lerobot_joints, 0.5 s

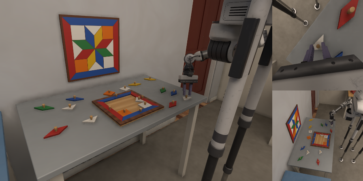R joints 98 97 -113 137 -90 73 -108, 463 -145 41, -18 12 -98, 59 81 -1, 26. Torso joints 645. Base. Camera -56 736 449, 70 -60 -38, -64 -77 3
{"j1.pos": 97.6, "j2.pos": 97.0, "j3.pos": -113.3, "j4.pos": 136.8, "j5.pos": -90.1, "j6.pos": 72.8, "j7.pos": -107.6, "grip.pos": 24, "t1.pos": 645.4, "forward.pos": 0.0, "left.pos": 0.0, "turn_left.pos": 0.0}

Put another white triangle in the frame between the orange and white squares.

{"j1.pos": 97.0, "j2.pos": 96.0, "j3.pos": -115.2, "j4.pos": 136.1, "j5.pos": -91.9, "j6.pos": 72.0, "j7.pos": -107.4, "grip.pos": 0, "t1.pos": 645.4, "forward.pos": -0.1, "left.pos": 0.0, "turn_left.pos": 0.0}
